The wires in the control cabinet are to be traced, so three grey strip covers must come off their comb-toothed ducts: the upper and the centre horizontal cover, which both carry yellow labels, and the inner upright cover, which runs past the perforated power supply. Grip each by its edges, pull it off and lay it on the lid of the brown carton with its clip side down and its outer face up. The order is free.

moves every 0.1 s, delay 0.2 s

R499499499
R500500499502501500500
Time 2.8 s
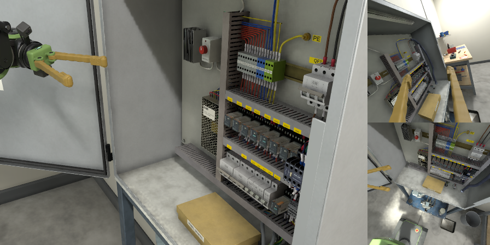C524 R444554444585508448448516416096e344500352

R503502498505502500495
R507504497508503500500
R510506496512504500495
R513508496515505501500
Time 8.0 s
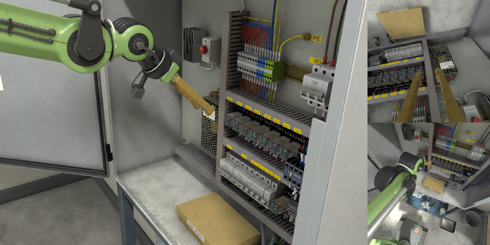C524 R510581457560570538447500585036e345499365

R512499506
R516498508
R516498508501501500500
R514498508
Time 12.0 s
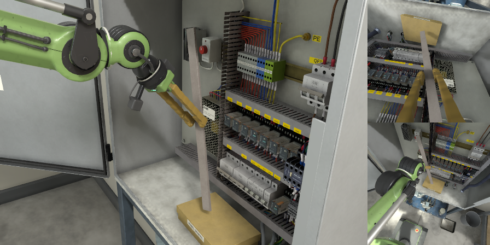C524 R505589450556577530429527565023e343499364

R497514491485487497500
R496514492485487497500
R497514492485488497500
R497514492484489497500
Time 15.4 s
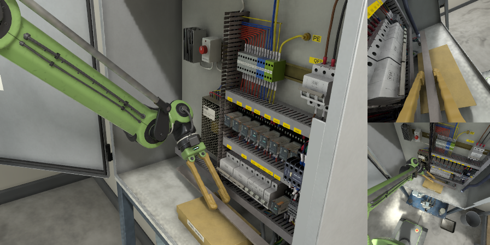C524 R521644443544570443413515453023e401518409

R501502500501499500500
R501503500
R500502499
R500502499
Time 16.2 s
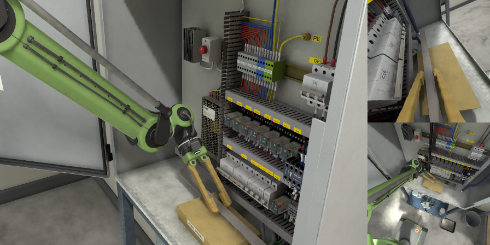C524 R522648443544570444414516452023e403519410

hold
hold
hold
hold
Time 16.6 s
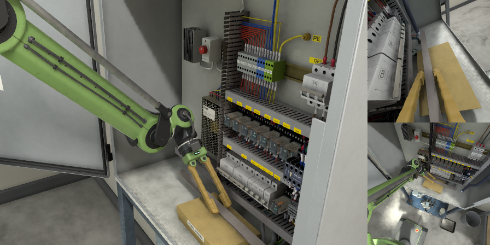C524 R522648443544570444414516452023e403519410

hold
R500498500500500499510
R500498500500500499507
R499498500500500500500
hold
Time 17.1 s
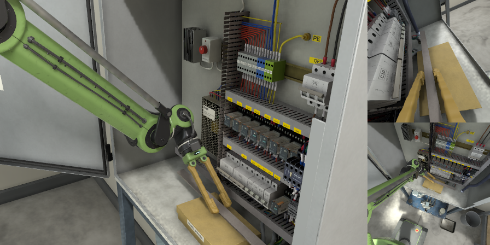C524 R522647443544570444414516452023e402519410

hold
hold
hold
hold
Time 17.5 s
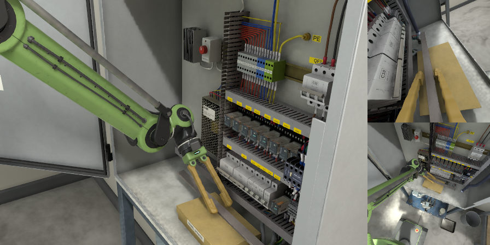C524 R522647443544570444414516452030e402519410

R499490500501500499500
R498483499502500497500
R497481494504499493500
R499485490507499490500
R499486485509499487500
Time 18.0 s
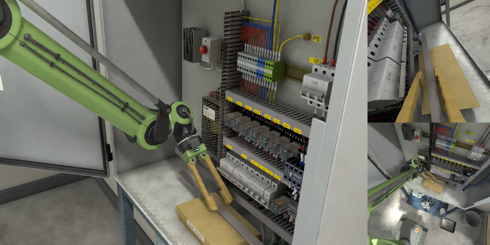C524 R521643443546570445414519452030e399516407

R499485484510498484500
R499484483510498483500
R499484482511499483500
R499484483511499484500
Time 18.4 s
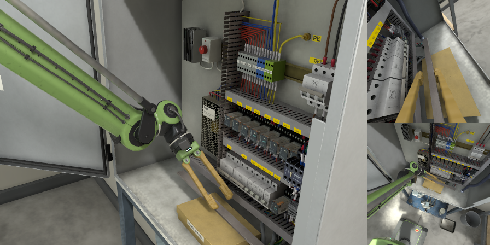C524 R521638437561565455421542455030e390510398

R499483483510498484500
R501483484510498484500
R503482486511499483503
R505481488511499483500
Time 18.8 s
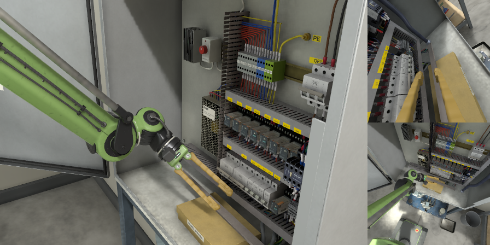C524 R521631430576556466435565461030e382505391

R508481489510499483500
R511480490510498483500
R513480492510498484500
R514479493510499484500
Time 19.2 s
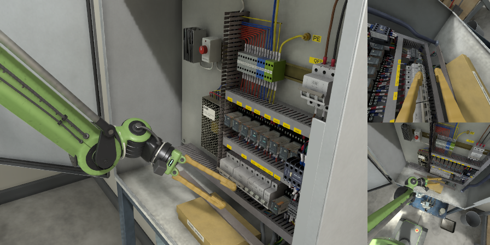C524 R524624425588541475453584472033e380504387

R515479494511499483500
R515478494511499483500
R514478493510498484500
R512480494509498485500
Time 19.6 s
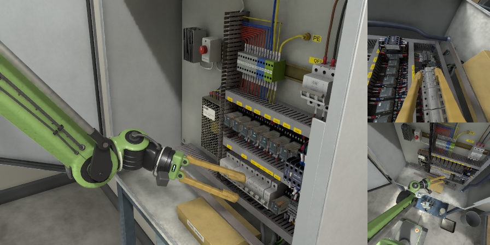C524 R530617423595525481472595484033e382504386

R511483495508499486500
R510486496507500489500
R506489497505500492500
R503493497503500495500
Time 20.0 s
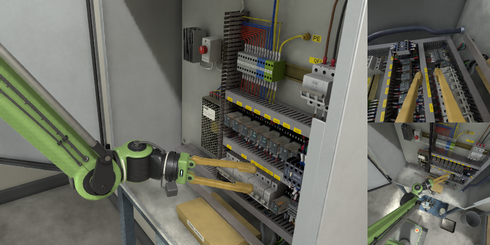C524 R536609420599507485493600497033e387506387

hold
hold
hold
R507498501500499500500
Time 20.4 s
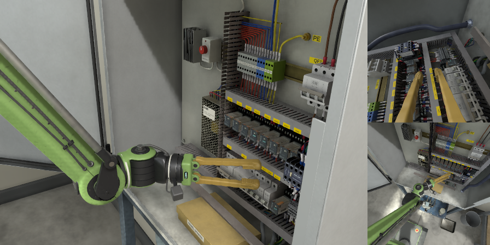C524 R538606419599500485500600502033e390507388

R514497503500498499500
R516498505
R512498506
R510498506
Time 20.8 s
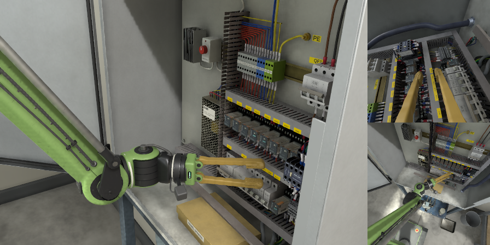C524 R542606420599499487501600502033e392508388

R508498505
hold
hold
R499499499500500500467
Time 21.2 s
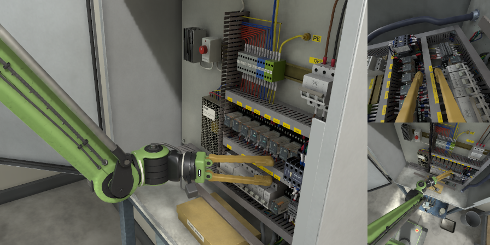C524 R546606423599499487501600502033e394509390

hold
hold
R499498500
hold
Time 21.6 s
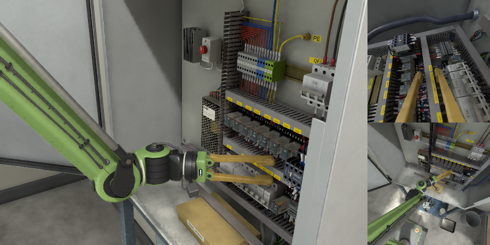C524 R546606423599499487501600501031e394509390

hold
hold
hold
hold
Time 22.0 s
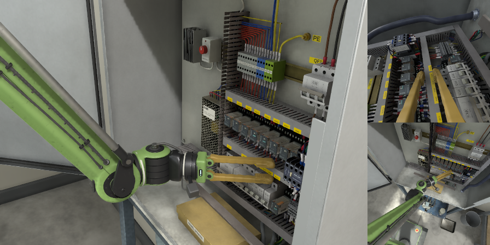C524 R546606423599499487501600502022e394509390

hold
R498497499
R497497498
R495497497
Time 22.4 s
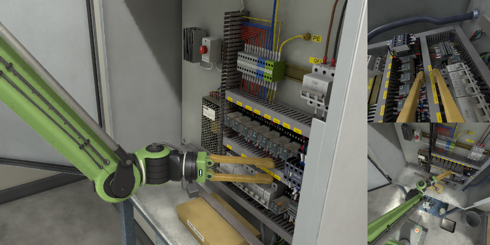C524 R546606423599499487501600502021e394509390

R493497496
R491497495
R490497494
R494499496
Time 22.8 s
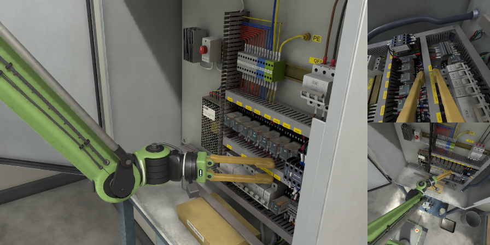C524 R545606422599499487501600501022e393509389

R493499496
R488499496
R483499496
R475499496
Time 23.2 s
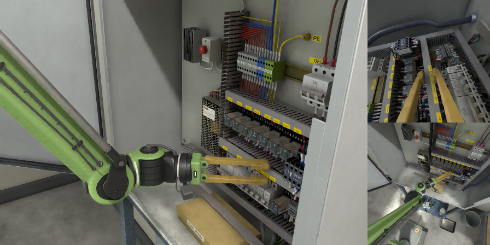C524 R542606420599499487501600501021e391508388

R468500496499500502500
R469504498496500507500
R477508502492500512500
R486511505491501515500
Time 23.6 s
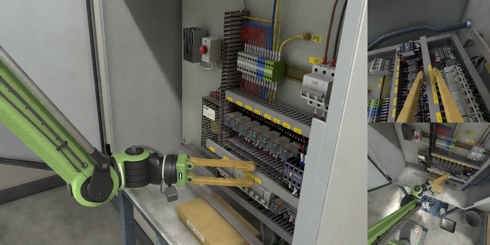C524 R531607419599501487499600500021e384505386

R491512506490501516500
R494512506490501516500
R494511507491500516500
R494511506491500516500
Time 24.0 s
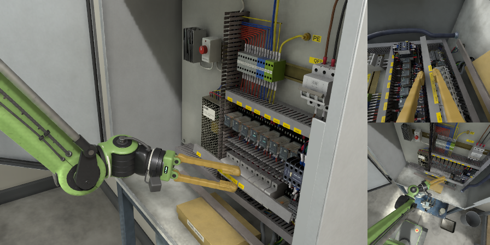C524 R526612421597520484478597487021e376503383

R494511506490501516500
R494512506490501516500
R494511507490501516500
R494511506491501516500
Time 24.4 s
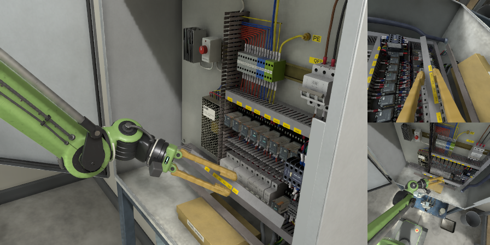C524 R523617425590539479457586474021e373502383

R494511506491501516500
R493511506491501516500
R493510506490500516500
R493510506490500517500
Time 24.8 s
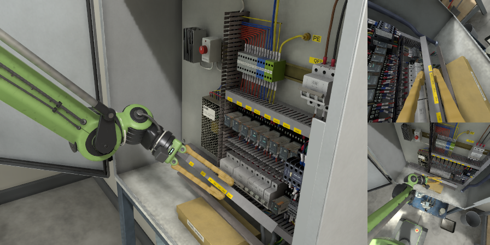C524 R521622427578555472438570464021e375502385

R493510506490501517500
R493510506491501516500
R493510506491501515500
R493511506491501516500
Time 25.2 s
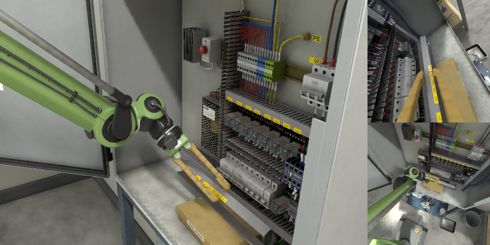C524 R518627430563568463424547456021e380504389

R494514506490501515500
R496524503493501511500
R497532501496501507500
R498530500
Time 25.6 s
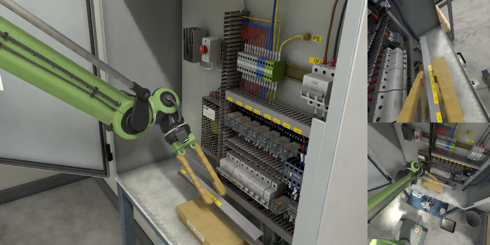C524 R516633433548574453416524452021e389508396

R499522500
R499511499
hold
hold
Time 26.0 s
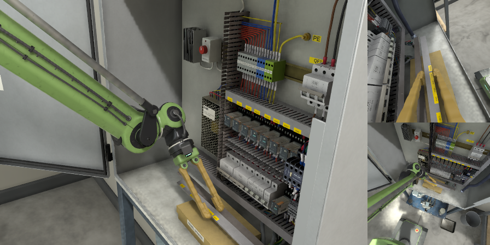C524 R516645433544575451414519452021e395512401

hold
R499499500
hold
R499500500
R500501501
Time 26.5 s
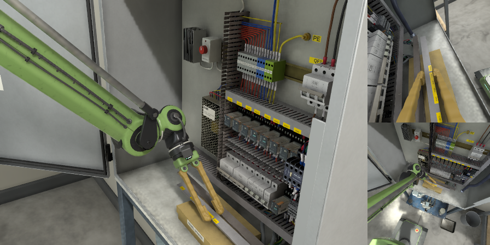C524 R516646433544575451414519452021e395512401

R500502501
R500502501
R499502500
R499503500
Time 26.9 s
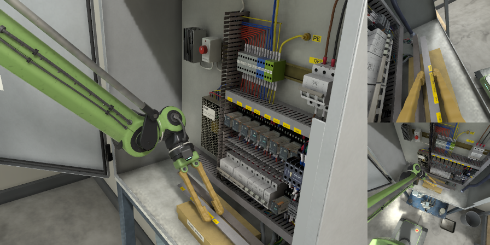C524 R516647433544575451414519452021e396513401

R499503499
R499499499
hold
hold
